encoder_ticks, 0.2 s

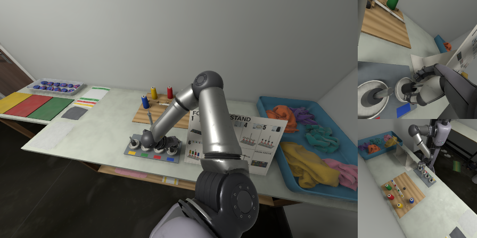R joints 121 43 28 125 84 83 -4, 355 -254 68, 1 0 -100, -26 -97 0, 40, tips 12 13 105, 20 65 105, 5 66 106, -8 34 55. Torso joints 766. Base. Head -45 49. Camera 106 -58 656, 46 -47 -75, -71 -70 0
3430,2542,2369,3467,3009,2993,2005,40,12,13,105,20,65,105,5,66,106,-8,34,55,766,0,0,2048,1532,2602

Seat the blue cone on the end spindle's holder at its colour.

3521,2570,2357,3522,2998,3021,1926,51,13,8,105,19,71,105,5,71,106,-8,34,54,766,0,0,2048,1533,2601
